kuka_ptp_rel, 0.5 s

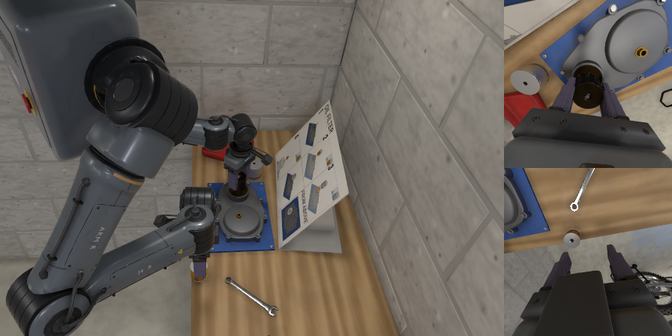R joints -48 9 -2 133 -48 -83 86, 136 -203 1001, 0 0 -100, -51 -86 0, 70. L joints 6 -5 -36 81 19 -89 123, 407 11 944, 0 0 -100, -96 -28 0, 46. Torso joints 760. Base. Camera -156 -711 1879, 47 55 -69, 80 -59 7

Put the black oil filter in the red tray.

R: PTP_REL {A1 7.24, A2 10.20, A3 -11.16, A4 -6.23, A5 4.69, A6 2.08, A7 9.59}
L: PTP_REL {A1 1.44, A2 2.72, A3 -0.14, A4 8.68, A5 1.26, A6 -8.79, A7 -1.26}
L: GRIP(45.3)
